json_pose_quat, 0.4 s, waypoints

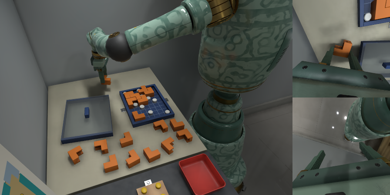R 131 -283 696, -26 4 -96, 3 100 3, 110. L 512 351 823, 0 -1 -100, -58 81 -1, 45. Base. Camera -202 898 1410, 48 -60 -64, -78 -63 0
{"right": {"position": [0.131, -0.283, 0.696], "rotation": [0.134, -0.012, -0.991, -0.017], "gripper": 0.110}, "left": {"position": [0.512, 0.351, 0.823], "rotation": [0.002, 0.305, -0.952, 0.005], "gripper": 0.045}, "base": [0.000, 0.000, 0.000]}

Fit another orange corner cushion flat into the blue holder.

{"left": {"position": [0.428, 0.365, 0.830], "rotation": [0.002, 0.095, -0.995, 0.005], "gripper": 0.043}}
